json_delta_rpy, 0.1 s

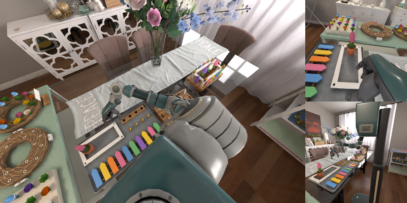R 420 -31 139, -43 19 -88, 42 91 -1, 45, tips 15 6 124, 15 88 126, 6 43 74, -10 41 66, -21 40 59. Base. Head -46 60. Camera 99 -51 756, 34 -36 -87, -72 -69 0

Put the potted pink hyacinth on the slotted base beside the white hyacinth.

{"arm": {"position": {"x": 6.5, "y": 22.6, "z": -1.1}, "rotation": {"roll": 0.1, "pitch": 0.0, "yaw": -1.3}}}
